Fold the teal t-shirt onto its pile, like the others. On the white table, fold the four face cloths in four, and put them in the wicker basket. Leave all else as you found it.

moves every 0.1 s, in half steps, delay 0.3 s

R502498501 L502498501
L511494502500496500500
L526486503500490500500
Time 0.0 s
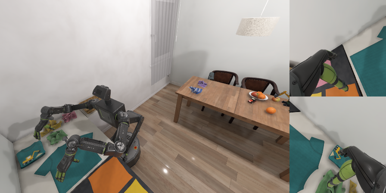C536 R273704397500600500447500415096t515488623i521606624m504606625r487607622l472604602e275702477 L368702325501600500554499584096t515512623i521394624m504394625r487393622l472396602e448692353

L545478503500480500500
L562470504500472500500
L571464504499470502500e543478506
L572464503500468500500e551462511
L572466503500468500500e549454515
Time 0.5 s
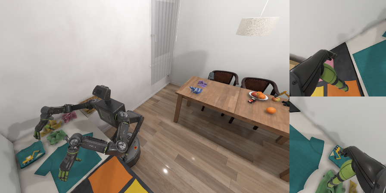C536 R273704397500600500447500415096t515488623i521606624m504606625r487607622l472604602e275702477 L375699325501600501545499589096t515512623i521394624m504394625r487393622l472396602e450691353

L572464503500468500500e552454518
L571464504500468500500e548454521
L573466505501468498500e544456523
L571466504501468498500e543460525
L571466504500468500500e541464526
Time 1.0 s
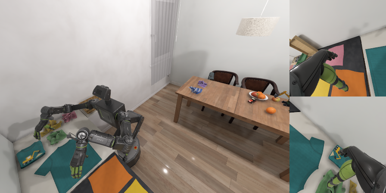C536 R274704397500600500447500415096t515488623i521606624m504606625r487607622l472604602e275702477 L394689326500600500517500599096t515512623i521394624m504394625r487393622l472396602e463681357

L571464504500468500500e540466528
L571466504500468500500e537468528
L571466504500468500500e538462534
L572464503500468500500e539456541
L572464503500468500500e536452546
